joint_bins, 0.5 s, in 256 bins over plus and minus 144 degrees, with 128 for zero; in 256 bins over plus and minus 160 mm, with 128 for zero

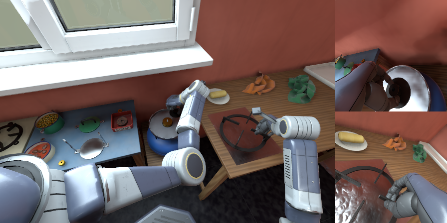R joints 49 32 -46 103 13 -87 30, 529 -302 112, 6 10 -99, 92 -40 2, 0, tips 18 40 124, 21 54 122, 8 55 119, -12 60 122, -23 45 102. L joints -47 64 61 48 -87 -80 74, 613 86 68, 0 0 -100, -42 -91 0, 14, tips 15 -25 124, 16 -64 125, 6 -45 63, -10 -43 56, -22 -42 51. Torso joints 518. Base. Head 13 49. Camera 111 15 636, 64 15 -75, 22 -98 0

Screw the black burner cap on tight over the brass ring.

128 128 128 128 128 128 128 0 128 128 128 128 128 128 128 128 128 128 128 128 128 128 128 132 129 128 124 126 121 141 0 128 128 128 128 128 128 128 128 128 128 128 128 128 128 128 128 128 128 128 128 128
